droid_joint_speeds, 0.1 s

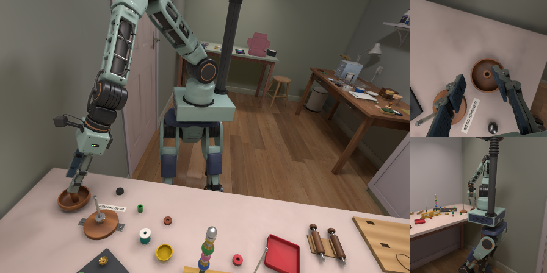R joints 72 40 36 110 -81 33 -87, 412 -439 896, 16 -44 -88, -94 -33 0, 54. Torso joints 358. Base. Camera 915 -210 1389, -80 24 -55, 21 97 13

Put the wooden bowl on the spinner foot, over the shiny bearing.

[-0.06, 0.08, -0.14, 0.02, -0.27, -0.05, 0.35, 0.61, -0.002, 0.000, 0.000, 0.00]
